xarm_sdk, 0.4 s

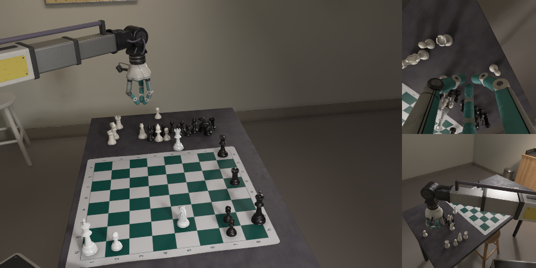R 734 -100 105, 0 0 -100, 93 -36 0, 13, tips 0 -15 147, 12 7 146, -12 7 147. Camera -313 -1170 690, 72 54 -45, 59 -81 -2
arm.set_servo_cartesian([733.5, -99.9, 105.4, 179.9, -0.1, 68.8])
arm.set_gripper_position(79)
arm.move_thumb(0.0, -15.3, 146.6)
arm.move_index(12.2, 7.1, 146.1)
arm.move_middle(-12.4, 7.3, 146.5)

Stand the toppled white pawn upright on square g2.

arm.set_servo_cartesian([791.9, -100.9, 105.3, 179.9, 0.0, 69.8])
arm.set_gripper_position(227)
arm.move_thumb(0.0, -27.3, 146.6)
arm.move_index(23.3, 13.1, 146.1)
arm.move_middle(-23.4, 13.3, 146.5)
